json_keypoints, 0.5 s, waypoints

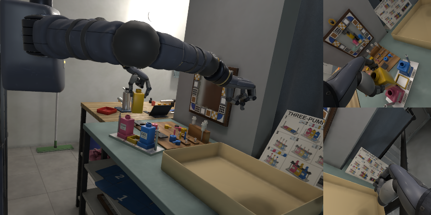R 688 -332 295, 43 1 -90, 90 -1 43, 0, tips 21 44 80, 18 47 124, 6 44 75, -10 40 66, -22 39 60. L 463 117 232, 0 0 -100, -100 10 0, 44, tips 15 -16 124, 23 -75 125, 7 -75 125, -10 -43 56, -22 -42 51. Base. Camera 91 -1023 456, 39 89 -22, 92 -37 12
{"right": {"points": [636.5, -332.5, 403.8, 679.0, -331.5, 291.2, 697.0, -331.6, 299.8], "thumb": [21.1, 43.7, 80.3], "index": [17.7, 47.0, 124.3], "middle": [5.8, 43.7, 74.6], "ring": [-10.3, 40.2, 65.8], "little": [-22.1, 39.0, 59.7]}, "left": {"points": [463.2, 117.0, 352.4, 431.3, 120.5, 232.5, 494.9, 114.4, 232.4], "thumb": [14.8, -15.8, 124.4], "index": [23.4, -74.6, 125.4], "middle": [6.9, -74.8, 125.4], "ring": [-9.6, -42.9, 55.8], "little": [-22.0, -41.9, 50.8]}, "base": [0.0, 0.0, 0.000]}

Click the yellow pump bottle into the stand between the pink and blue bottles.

{"right": {"points": [636.6, -332.6, 403.4, 679.1, -331.5, 290.8, 697.1, -331.6, 299.4], "thumb": [21.1, 43.9, 80.0], "index": [17.5, 47.7, 124.8], "ring": [-10.3, 40.2, 65.7], "little": [-22.5, 38.3, 60.0]}, "left": {"points": [463.4, 88.6, 311.7, 439.9, 82.1, 191.7, 486.6, 95.8, 191.7], "thumb": [17.8, -43.9, 117.4], "index": [22.4, -61.1, 122.4], "middle": [6.0, -61.5, 121.5], "ring": [-9.8, -42.4, 56.0], "little": [-21.7, -41.9, 50.8]}}
